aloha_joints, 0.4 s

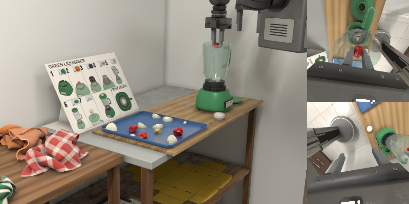R joints 128 -7 -97 120 -60 26 121, 320 38 405, 0 0 -100, 98 17 0, 82. L joints 108 -8 -116 69 -69 27 99, 569 -12 314, 0 0 -100, -93 -36 0, 24. Torso joints 923. Camera -840 1143 534, 83 -49 -26, -50 -86 1
[1.890, -0.142, -2.030, 1.206, -1.207, 0.475, 1.726, 0.22, 2.235, -0.117, -1.701, 2.093, -1.040, 0.461, 2.118, 0.75, 0.923]

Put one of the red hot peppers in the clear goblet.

[1.773, -0.147, -2.056, 1.192, -1.154, 0.367, 1.736, 0.36, 2.235, -0.115, -1.700, 2.098, -1.039, 0.459, 2.121, 0.75, 0.923]
